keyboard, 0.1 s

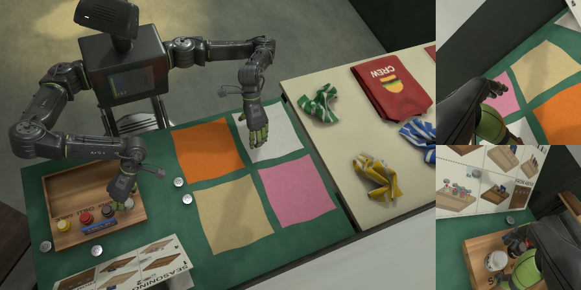R -190 1110 321, -1 100 0, -47 0 -88, 52, tips 15 13 125, 24 80 125, 6 80 125, -10 40 66, -21 39 60. L 220 1010 555, 0 100 0, -38 0 93, 96, tips 15 12 123, 21 -106 124, 4 -106 125, -13 -107 122, -28 -104 102. Base. Camera 1216, 10 89 44, 99 -11 0

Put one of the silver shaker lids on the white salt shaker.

R> d16 r2 w9
